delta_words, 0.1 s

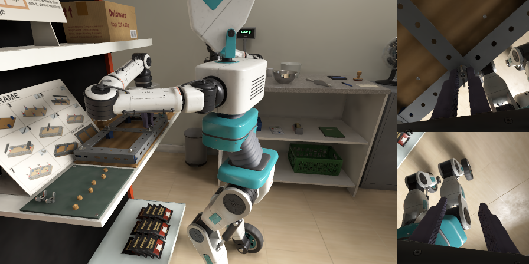R 124 328 1302, 15 96 -25, 86 0 50, 56. L -219 361 910, 1 100 1, 67 -1 74, 15. Base. Camera 435, -1 40 92, 100 1 0

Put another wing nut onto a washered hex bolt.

L down 3 close 15
